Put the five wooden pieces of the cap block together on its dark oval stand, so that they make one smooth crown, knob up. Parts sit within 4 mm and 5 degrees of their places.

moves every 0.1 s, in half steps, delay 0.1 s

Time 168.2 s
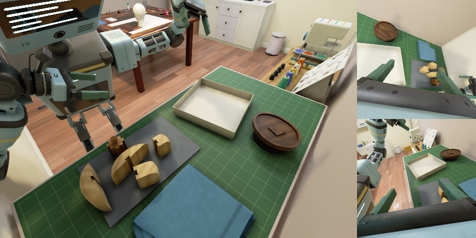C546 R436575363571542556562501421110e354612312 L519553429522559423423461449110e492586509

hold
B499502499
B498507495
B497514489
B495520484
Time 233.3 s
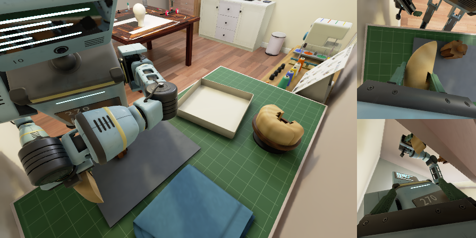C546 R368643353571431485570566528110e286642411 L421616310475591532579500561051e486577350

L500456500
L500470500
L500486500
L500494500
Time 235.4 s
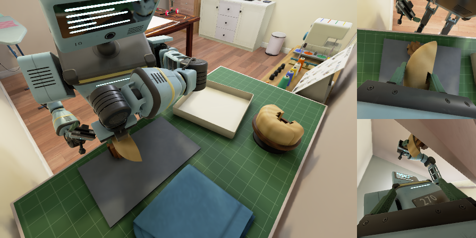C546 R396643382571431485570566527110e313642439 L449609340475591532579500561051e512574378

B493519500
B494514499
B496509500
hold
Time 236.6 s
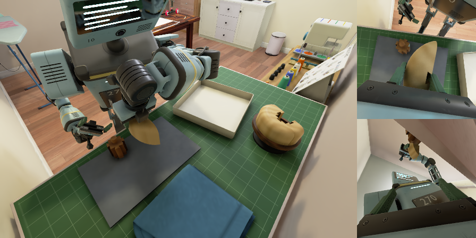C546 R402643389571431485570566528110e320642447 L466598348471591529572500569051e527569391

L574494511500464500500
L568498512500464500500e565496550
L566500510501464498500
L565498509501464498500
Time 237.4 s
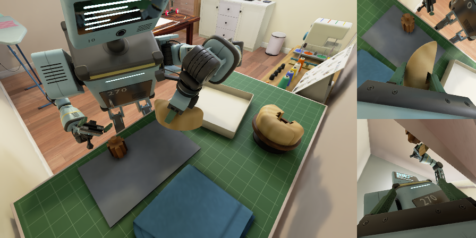C546 R402643389571431485570566528110e320642447 L494598353461591511528500596051e550570410

L566500510500464500500e537500556
L568500509500464500500e534502556
L568500509500464500500e530504552
L568500509501464498500e525502549
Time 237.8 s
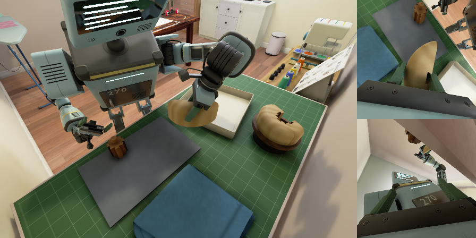C546 R402643389571431485570566528110e320642447 L511598355459591498496500600051e560571425

L565500509501464498500e524506550
L565500509500464500500e520504548
L568502509500464500500
L569500510500464500500
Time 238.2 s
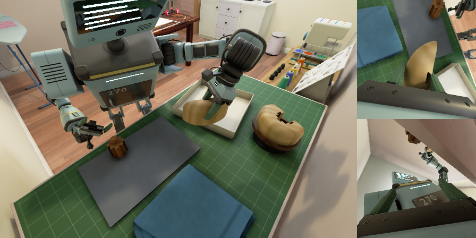C546 R402643389571431485570566528110e320641447 L524599357461591489472500596051e563572433

L569500510500464500500
L571500508500464500500
L568500509501464498500
L569500510501464498500
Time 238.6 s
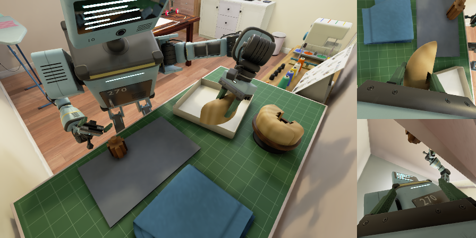C546 R402643389571431485570566528110e320641447 L539599359465591478447499585051e567574442

L569500510498464499500
L568500512500464500500e505500535
L569500510500462500500
L569500510500464500500
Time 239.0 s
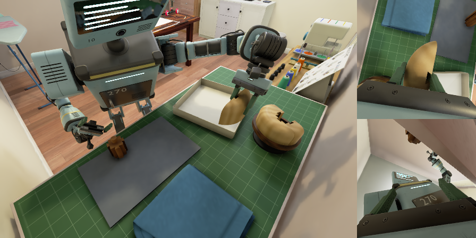C546 R402643389571431485570566528110e320642447 L554599362472591470425499566051e568575450

L571500511501464498500
L571502511501464498500
L571500511500464500500
L570500513500464500500
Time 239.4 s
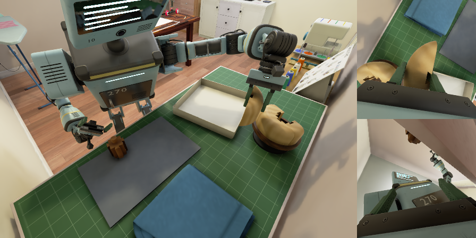C546 R402643389571431485570566528110e320642447 L570600364482591464410499543051e569576455

L570500513500464500500
L571500511500462500500e499494514
L571500511500464500500
L570498513500464497500
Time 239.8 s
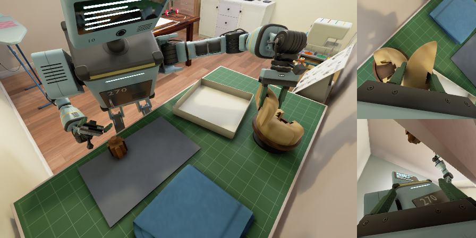C546 R402643389571431485570566528110e320642447 L588600367494591460401499513051e569576458

L570502513501464498500
L571500514500464500500
L571500514500464500500
L574502514498464499500
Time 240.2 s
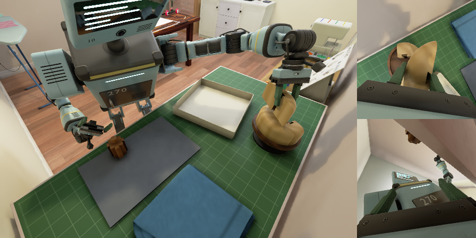C546 R402643389571431485570566528110e320642447 L601601370504591460401499489051e569576458

L584506514500464497500
L591516518501468498500
L574542514500480500500
L549568509500490500500
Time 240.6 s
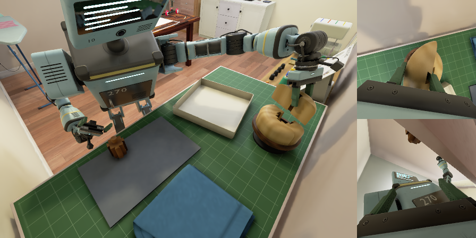C546 R402643389571431485570566528110e320642447 L620604373514591462407499464051e569576454

L523578506
L502572501e503522518
L493554499e502516517
L494534498e502508504
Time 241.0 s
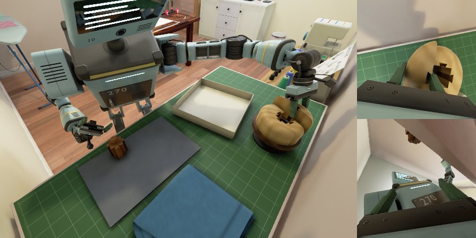C546 R402643389571431485570566528110e320641447 L624621374515591462408499462051e570582456

L497518500
hold
L500498500
hold
hold
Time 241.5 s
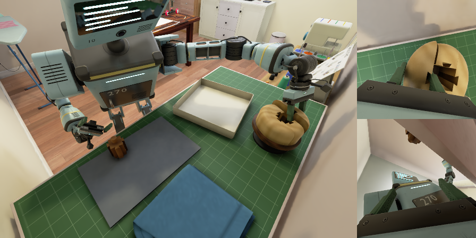C546 R402643389571431485570566528110e320642447 L624624374515591462408499462051e570583456

hold
L497500500
L494502498
L494504495
L494504495499502502500
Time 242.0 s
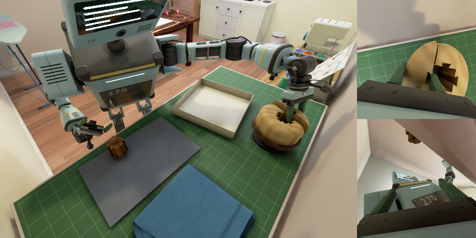C546 R402643389571431485570566528110e320642447 L623624373515591462408499462051e570583456

L492504494
L493504496
L494506498
L497506500
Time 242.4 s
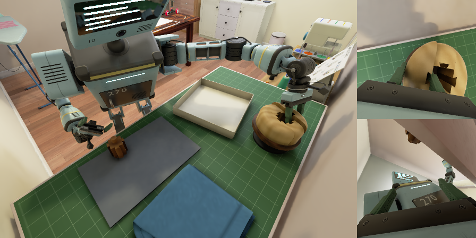C546 R402643389571431485570566528110e320642447 L622626372514591462407498463051e570584456

L498506499
L500506500
L500506500
L500506500
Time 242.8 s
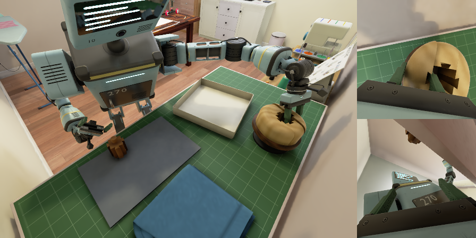C546 R402643389571431485570566528110e320642447 L622627372514591462407498463051e570584456

L500506500
L499506502
L499504502
hold
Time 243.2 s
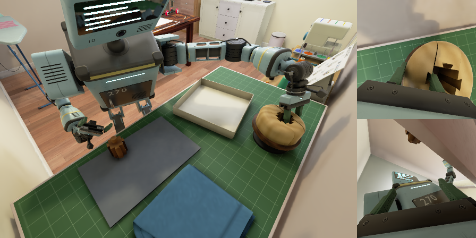C546 R402643389571431485570566528110e320642447 L622629372514591461407499463051e570585456

L500504500
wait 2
L500500500
hold
L500500500500500500500
hold
L500498500
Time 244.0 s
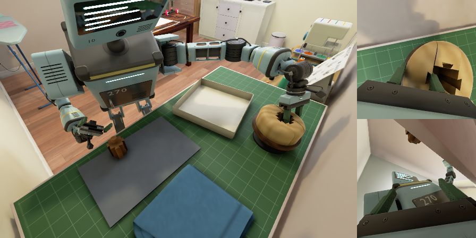C546 R402643389571431485570566528110e320642447 L622629372514591462407499463051e570585457

hold
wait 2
L500500500500500500514
hold
hold
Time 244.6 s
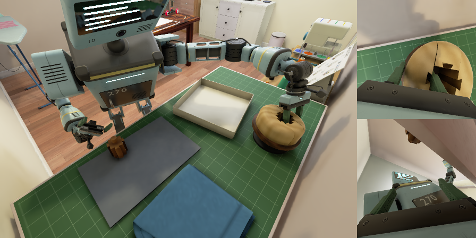C546 R402643389571431485570566528110e320642447 L622629372514591461407499463063e570585457

hold
L500496500
L500480500
L500458500
L500430500
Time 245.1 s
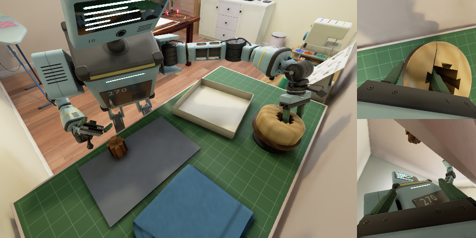C546 R402643389571431485570566528110e320642447 L622627372514591462407499463065e570584456

L493412499
L467414496500504500500
L437434492500510500479
L412462488497518500500
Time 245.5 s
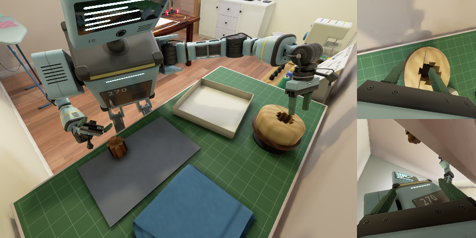C546 R402643389571431485570566528110e320642447 L618610372514591461407499464065e569579455

L399488488497524500500
L393502485496532499500e501506534
L389508484494536501500e500504528
L388510486494536501500e500504518
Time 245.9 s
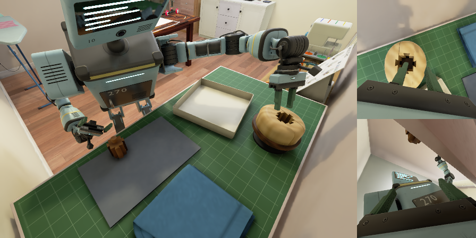C546 R402643389571431485570566528110e320642447 L597605369508590457402499481044e570579462

L388510486494536501500
L390510486495538503500
L388510486495538503500
L388508486495536503500
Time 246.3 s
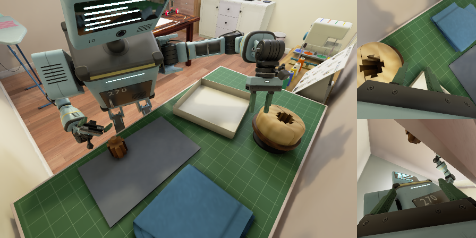C546 R402643389571431485570566528110e320642447 L573607365495588453400499508044e570580465

L389508487495536503500
L392508487495536503500e500494482
L389510487495536503500e499492473
L389508487495538503500e500496472
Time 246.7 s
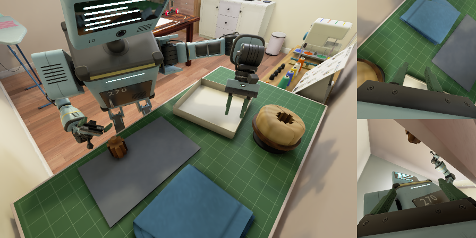C546 R402643389571431485570566528110e320642447 L549609362481586453406499535044e570580462

L390508490495536503500e499498466
L392506490495536503500e497494459
L392508490496536505500e493492448
L392508490496536505500
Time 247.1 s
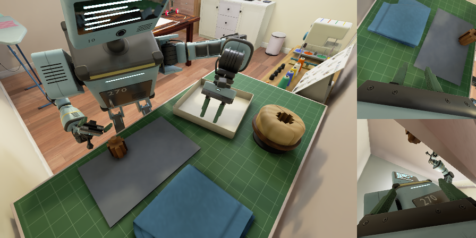C546 R402643389571431485570566528110e320642447 L525610360467584457420499560044e569579454

L391506491496536505500
L391506491496536505500
L391508491496536505500e481498428
L391508491496536505500e477496427
